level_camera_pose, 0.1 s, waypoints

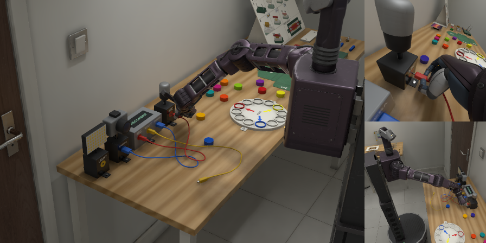R 1 1087 1806, -36 90 23, 54 0 84, 0, tips 16 28 91, 15 49 93, 5 29 64, -8 35 48, -17 32 46. Base. Camera 1128, 1 52 85, 100 -2 0
R500772702464590523554500584000t500500500i500500500m500500500r500500500l500500500 B500500500

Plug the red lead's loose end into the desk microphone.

R499772702464590524555500583000t503527479i507473474l501500500
